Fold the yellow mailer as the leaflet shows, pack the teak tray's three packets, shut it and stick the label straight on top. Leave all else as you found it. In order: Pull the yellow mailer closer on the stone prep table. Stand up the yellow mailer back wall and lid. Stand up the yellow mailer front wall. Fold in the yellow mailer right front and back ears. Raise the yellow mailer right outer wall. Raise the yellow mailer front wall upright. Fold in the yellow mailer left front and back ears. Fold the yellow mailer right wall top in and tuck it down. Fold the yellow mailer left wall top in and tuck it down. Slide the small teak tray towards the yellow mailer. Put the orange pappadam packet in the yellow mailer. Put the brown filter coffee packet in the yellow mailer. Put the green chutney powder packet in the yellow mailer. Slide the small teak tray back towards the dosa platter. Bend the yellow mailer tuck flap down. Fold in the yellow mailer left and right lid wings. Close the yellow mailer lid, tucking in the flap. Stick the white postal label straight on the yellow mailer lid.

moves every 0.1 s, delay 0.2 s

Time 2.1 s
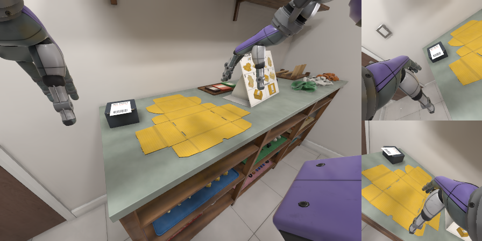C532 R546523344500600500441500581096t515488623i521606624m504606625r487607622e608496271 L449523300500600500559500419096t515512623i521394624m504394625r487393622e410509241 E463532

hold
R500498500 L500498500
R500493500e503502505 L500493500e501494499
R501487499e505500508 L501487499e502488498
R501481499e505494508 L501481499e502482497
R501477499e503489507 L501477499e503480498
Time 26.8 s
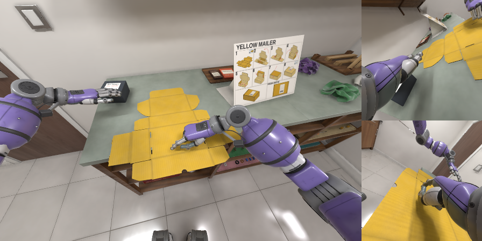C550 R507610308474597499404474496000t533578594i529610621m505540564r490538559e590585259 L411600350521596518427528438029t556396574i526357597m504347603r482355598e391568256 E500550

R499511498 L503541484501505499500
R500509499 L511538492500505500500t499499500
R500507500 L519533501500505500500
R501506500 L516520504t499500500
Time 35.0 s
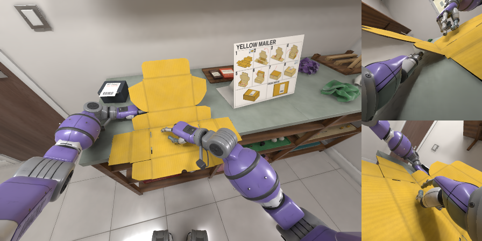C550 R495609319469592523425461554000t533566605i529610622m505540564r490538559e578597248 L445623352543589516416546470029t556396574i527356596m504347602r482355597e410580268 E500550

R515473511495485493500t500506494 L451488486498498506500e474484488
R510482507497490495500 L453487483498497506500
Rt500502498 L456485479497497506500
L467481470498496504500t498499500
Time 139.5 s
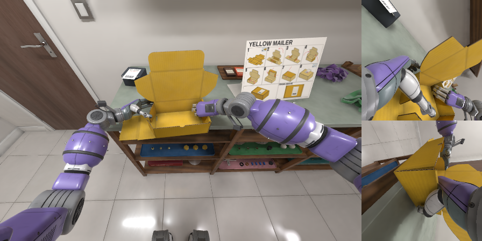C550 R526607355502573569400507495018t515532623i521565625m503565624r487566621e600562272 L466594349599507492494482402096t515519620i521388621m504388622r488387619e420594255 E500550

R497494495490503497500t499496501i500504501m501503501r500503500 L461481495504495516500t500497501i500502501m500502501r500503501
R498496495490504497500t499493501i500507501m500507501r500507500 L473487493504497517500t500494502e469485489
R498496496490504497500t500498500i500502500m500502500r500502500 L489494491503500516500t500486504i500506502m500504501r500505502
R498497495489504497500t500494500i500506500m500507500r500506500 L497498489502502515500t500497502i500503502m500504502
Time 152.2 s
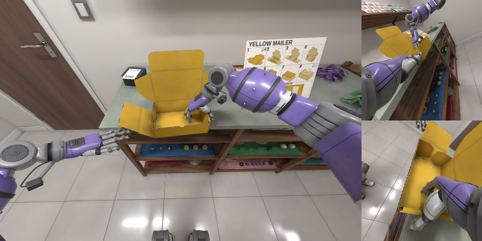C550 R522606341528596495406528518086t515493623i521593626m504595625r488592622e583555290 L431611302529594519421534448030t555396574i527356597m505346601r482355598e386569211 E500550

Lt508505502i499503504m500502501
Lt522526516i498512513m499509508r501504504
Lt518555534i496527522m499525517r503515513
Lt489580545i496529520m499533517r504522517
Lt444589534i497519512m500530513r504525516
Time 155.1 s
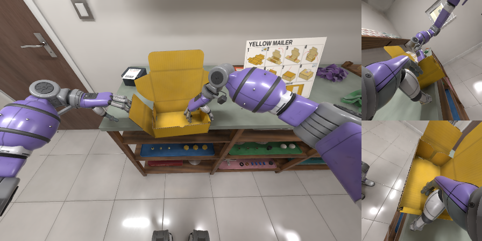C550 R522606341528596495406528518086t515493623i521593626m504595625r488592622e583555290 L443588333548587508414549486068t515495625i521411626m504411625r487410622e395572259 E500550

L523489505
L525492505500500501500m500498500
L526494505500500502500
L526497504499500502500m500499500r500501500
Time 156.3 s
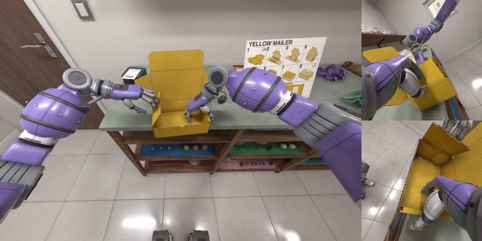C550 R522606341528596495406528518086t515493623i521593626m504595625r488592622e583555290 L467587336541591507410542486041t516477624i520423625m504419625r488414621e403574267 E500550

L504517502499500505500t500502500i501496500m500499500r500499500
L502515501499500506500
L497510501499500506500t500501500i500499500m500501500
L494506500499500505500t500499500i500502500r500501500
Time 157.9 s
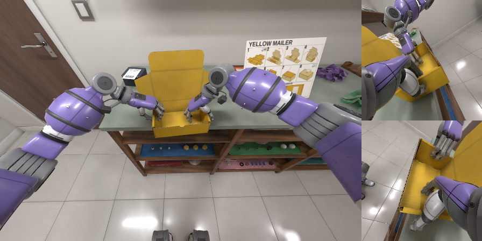C550 R522606341528596495406528518086t514493623i521593626m504595625r488592622e584555290 L471601337511599503402511484014t517463621i521435624m504433623r488432622e407573273 E500550

L499511514510502510500t499494498i499504499r500503499
L498508515515501509500t498498500i499502500m500499501r500502499
L497506513519501507500t497500500i499501500m500498501r500501500
Rt501503501 L497505511521500505500t498500500i500501500r500499500
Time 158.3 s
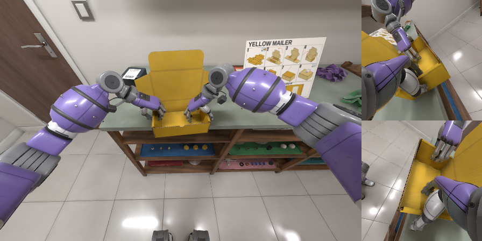C550 R522606341528596495406528518086t514493623i521593626m504596625r488592622e583555290 L470602340500599513401502488017t518466622i521433624m504433624r488434621e408572275 E500550

L497504509521500504500t500499500m500500499
L497503508520500504500t502499499m500502499r500501500
L498503508521500505500r500501500
L498503508521500505500t498504501i500499500m500498501r500499500
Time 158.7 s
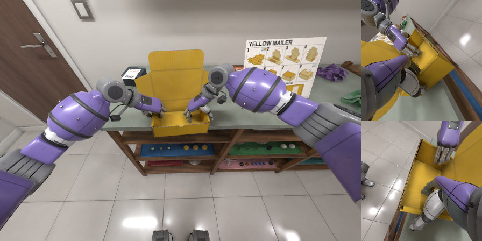C550 R522606341528596495406528518087t515493623i521594626m504596625r488592622e583555290 L470603345493590543401498488021t517466623i521430625m504431624r488434621e404575269 E500550

L497504509521501504500t497496500i500504500m500500501r500499500
L497504509520501504500t499485496i499511498m500503499
L498503506514500503500t502475490i499518496m500508498r500501500
L498501504507500502500t502482493i499515496m500505498
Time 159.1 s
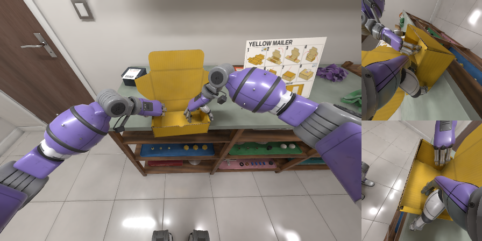C550 R522606341528596495406528518087t515493623i521594626m504596625r488592622e583555290 L469604348489576564401496488021t516466623i521428625m504431625r488433621e402578262 E500550

Lt501487495i500512497m500503499r500502500
Lt500492498i500508498m500501500
Lt500494498
Lt501481493i499515496m501504499
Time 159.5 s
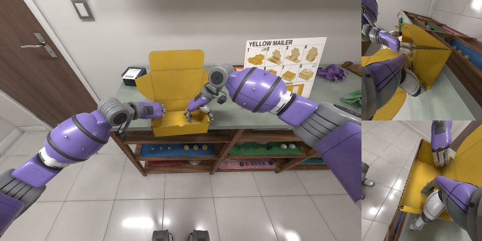C550 R522606341528596495406528518087t515493624i520594626m504596625r488592622e583555290 L469604349488570571401495488018t516464623i522430625m504433624r488435621e402579261 E500550

Lt503468484i499523493m501509497
Lt504465481i499525492m501510497
Li499526491m500510496r500501500
Lt504465480m500510496
Lt503466481
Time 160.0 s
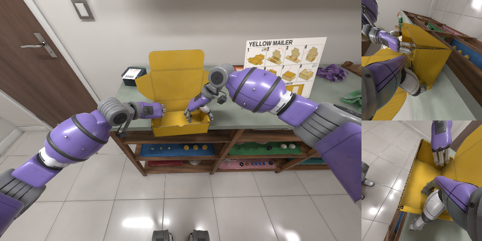C550 R522606341528596495406528518087t515493624i520594626m504596625r488592622e583555290 L469604349488569571401495488014t517462622i522432625m504435624r488435621e402579261 E500550

Li498516494m500507498r500503500
hold
hold
hold
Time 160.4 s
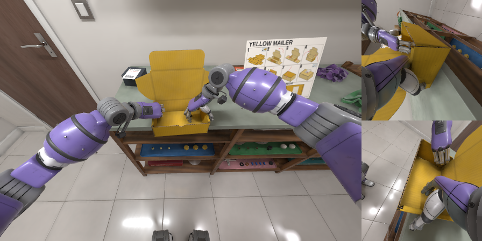C550 R522606341528596495406528518087t515493624i520594626m504595625r488592622e584555290 L468604349487569571401494488003t516458621i521440623m504439623r488439621e402579261 E500550

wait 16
Lm501506498r500502499
hold
Li499515494r501507497
hold
hold
L503503502501500499500
L503506502
L503508502501500499500
L503510503501500500500
L503512503501500500500
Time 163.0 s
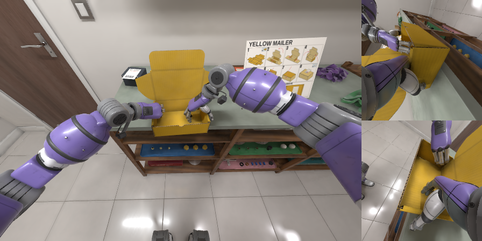C550 R522606341528596495406528518087t515493624i520594626m504596625r488592622e584555290 L468604350487568572401495488003t515458621i520440623m505439623r488440621e402579260 E500550

L503514503501500500500t504475487i500513495m500505498r500503499
L503514503t502491497i500504499m500502500r500501500
Lt501500500i500499500m500499500r500499500
Lt502500500i500498500m500498500r500498500
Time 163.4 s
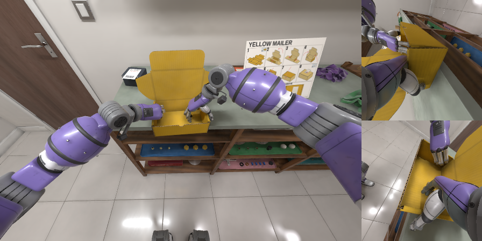C550 R522606341528596495406528518087t514493624i520594626m504596625r488592622e584555291 L468605350488566574401495488004t513459621i519441623m504440623r488440621e402580259 E500550

Lt502499499i500497500m500497500r500497500
L500508503m500499500
L500508503i500500501m500501500
L500510503t503496499i500502500
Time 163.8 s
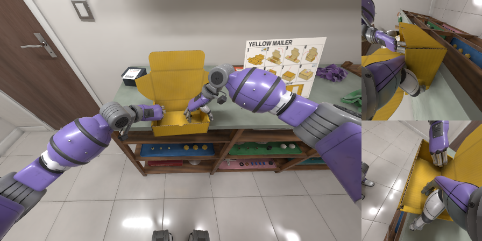C550 R522606341528596495406528518087t515493624i520594626m504596625r488592622e583555290 L469606350488568573401495488011t513464622i520438623m504438623r488438621e402580260 E500550

L499512503t503495498i500504500
L499514503t503494498
L499515502
Lt503493498
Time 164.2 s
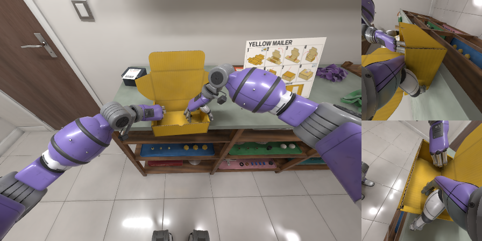C550 R522606341528596495406528518087t515493624i520594626m504596625r488592622e583555290 L469607350488568572401495488009t513464622i520441623m504439623r488437621e403580260 E500550

hold
L499514503t504492497
Lt504491497
hold
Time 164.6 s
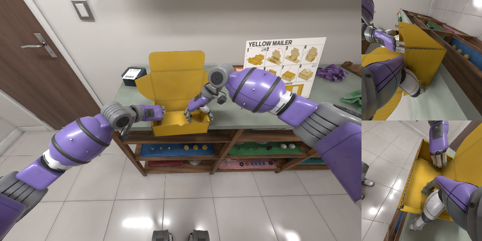C550 R522606341528596495406528518087t515493624i520594626m504596625r488592622e583555291 L469607350487569571401495487008t514464622i519442623m504439623r488437621e403580260 E500550

Lt504490497
R501509499 Lt503502502i502496502m500498502r500500501
R502501499 L499511503t502500501m500497502r500503501
R504489500499500498500 L499509503503502501500t502490497i501503499m500501500
R508470502500503502500 L498506504t503478492i499511496m500505498
R513454504502506507500t500502500i500499500 L497503504504502500500t502481492i499510496
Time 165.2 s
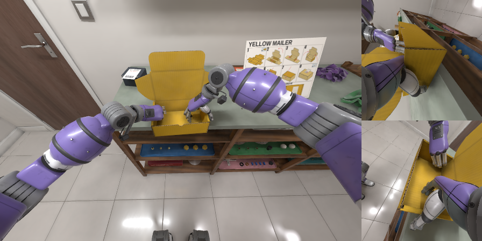C550 R522606340529596495406529518086t515495624i521597626m504596625r488592622e584554290 L469608350487569571401495487013t515466623i521439625m504437625r488438622e403580260 E500550

R518451504503510511500t500501500i500499500r500501500 L498501503504502500500i499510497r500505498
R521457503503512511500t500499500i500501500m500502500r500505500 L498499503t502483493i500511496
R524469502503516509500t500497500i500503500m500503500r500507500e528488482 L499497503t502481492i500513495m500505498
R526480500503518506500t500498500 L499496503502502500500t502480492m500505499
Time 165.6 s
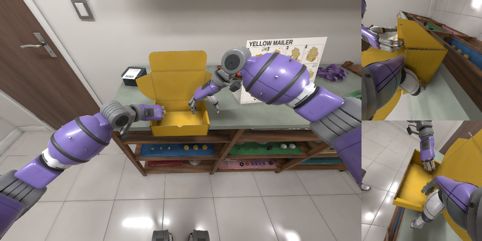C550 R528588341518598496406518528084t515497624i521596625m504596625r488593622e593549286 L469607350489568572401495490005t516461622i520441624m504440624r488440621e402579260 E500550

R528488498502520504500t500497500i500503500m500504500r500505500 L500497501
R527492498502519504500 Li499513495m500505498
R528494499502520504500t500496499i500503499m500504500r500504500 Lt502479491
R527494498502519503500t500498500i500502500m500502500
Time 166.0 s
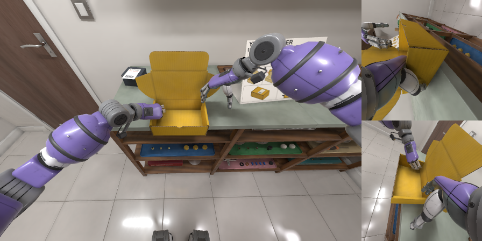C550 R538580341508600497415509552092t515493624i521601625m504600625r488601622e604546277 L469606351490567574401494491004t516461622i521442624m504440624r488441621e402578260 E500550

R527495497503520503500t500497499i500503499m500503500r500503500
R525496495503520503500t500499500i500501500m500501500r500501500
R523499494503520503500t500498499i500502499m500502500r500502500 L497501503
R522500493503520502500t500499500i499500500m500501500r500500499 L492500507
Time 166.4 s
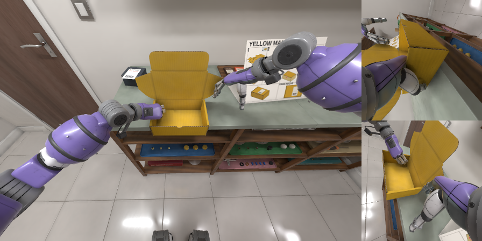C550 R550577340502600500435502576096t515490623i521604625m504604625r488605622e612544267 L469606351490567574401494492004t516461622i521442624m504441624r488441621e402578260 E500550

R521501492503519502500t500498500i500501500m500502500r500502500 L487500512
R520503490504519501500i500501500 L484500515
R519505489504519501500 L481501518500501500500
R518505488504519501500 L480501520500502500500
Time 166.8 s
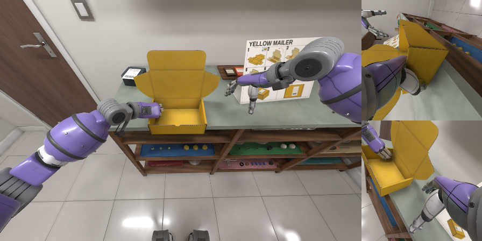C550 R559577336500600504459496591096t515488623i521606624m504606625r488607622e618542257 L464606355490567574401494492004t516460622i521441624m504441624r488441621e401576261 E500550

R518506488504520501500 L479500522500502500500
R517506488504520501500 L479500521500502499500
R518507488504519501500 L479500521501502499500
R518506488504519501500 L479501521501502500500
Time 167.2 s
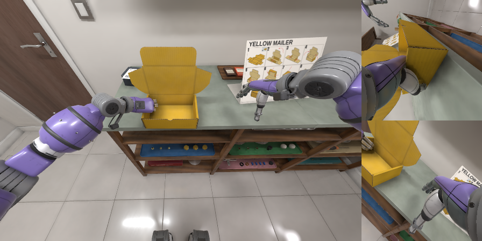C550 R565579332500600510482490598096t515488623i521606624m504606625r488607622e622540248 L457606362492567574400494494004t516460622i521441624m504441624r488441621e400572265 E500550

R518507487504520501500 L479501521500502500500
R516506489504519501500 L481501520500502500500
R510504493503512500500 L487501513
L495501505501501500500
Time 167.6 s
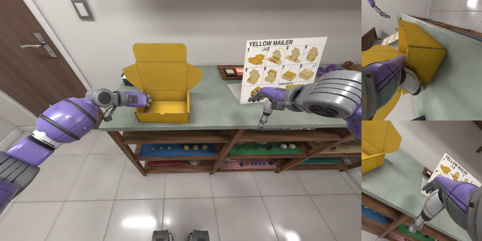C550 R572581327502599516510484598096t515488623i521606624m504606625r488607622e624538242 L449606371494568574400495497004t516460622i521442624m504441624r488441621e401570269 E500550

hold
hold
hold
hold
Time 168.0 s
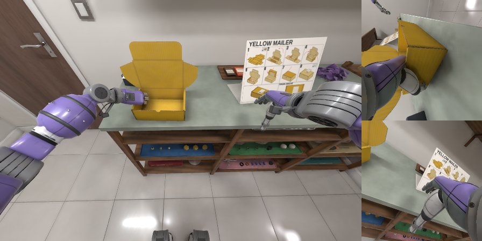C550 R574582326503598518517482597096t515488623i521606624m504606625r488607622e624538241 L447606373495567574400495498004t516460622i521441624m504441624r488441621e402570270 E500550

Lt500480491r500502500
Lt500482493i499512496m500504499
Lt500487495i499509497m500503499r500501500
Lt500496499i500503499m500501500
Lt500499500i500500499m500500499r500500499
Lt500500499i500499500m500499500r500499499
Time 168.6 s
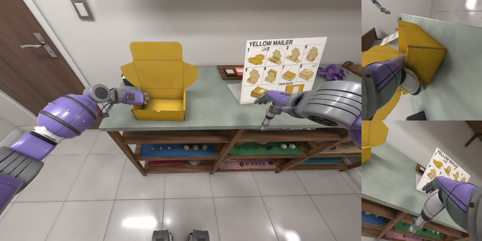C550 R574582326503598518517482597096t515488623i521606624m504606625r488607622e624538241 L447606373495567574400495498005t516461623i521441624m504441624r487441622e402570270 E500550

Lt500501500i500499500m500498500r500498500
Lt500501499i500498500m500498500r500497500
Lt500501500m500498500
Lm500500499
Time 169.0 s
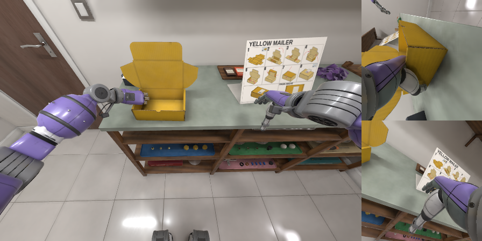C550 R574582326503598517517482597096t515488623i521606624m504606625r488607622e624538241 L446606373495567574400494498009t516463623i521439624m504439624r487439621e402570270 E500550

L500499500499500500500t500502500i500498500m500499500r500498500
L500493498492500500500i500499500
L501486495486499500500t500506501i500498501m500497501r500496500
L501481494482499500500t499508501i500496501m500496501r500496500
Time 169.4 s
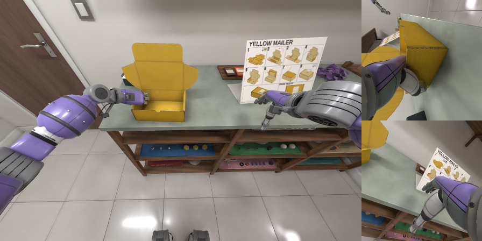C550 R574582326503598517517482597096t515488623i521606624m504606625r488607622e624538241 L446606373495568573400495498012t516465623i521437624m504438624r487437621e402569271 E500550

L501482493480499501500t499507501m500496501
L500481494480498500500t499507501i500495500m500495501r500496501
L499480494480497499500t500504501i500497500m500497501r500498501
L498479493481495497500t500505500i500496500m500496500r500496500
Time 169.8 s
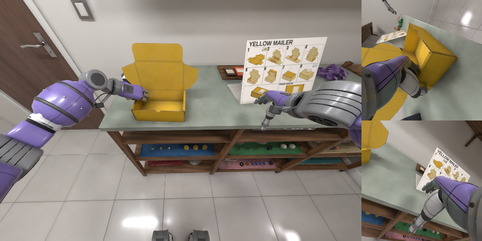C550 R574582326503598517517482597096t515488623i521606624m504606625r488607622e624538241 L447599370494584554400494498023t515472624i521433625m504433625r487432621e404561278 E500550

L496479492482494496500t500502500m500498500r500498500
L495479491483493495500t500504500i500496500m500496500r500496500
L494479490483492495500r500498500
L490479484484490496500t500503500i500497500m500497500r500497500e493486501
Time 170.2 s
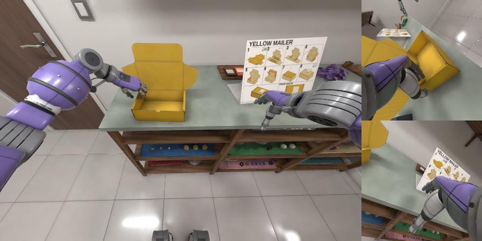C550 R574582326503598517517482597096t515488623i521606624m504606625r488607622e624538241 L446591366495595529400497492033t515477624i521429625m504429625r487429622e406555284 E500550

L486480476486488496500e482489490
L479483465491486497500
L476486457495484497500
L473488452497483498500
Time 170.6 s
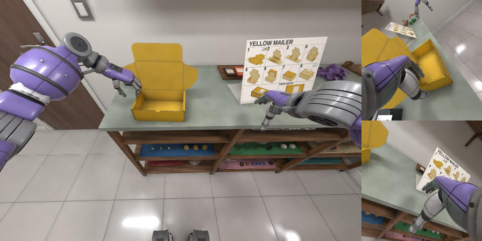C550 R574582326503598517517482597096t515488623i521606624m504606625r488607622e624537241 L441583357498600509402500478039t515480624i521426625m504426625r487426622e400551280 E500550

L473488452497483498500
L472488452497483499500
L473489452497483499500
L473489452497484498500
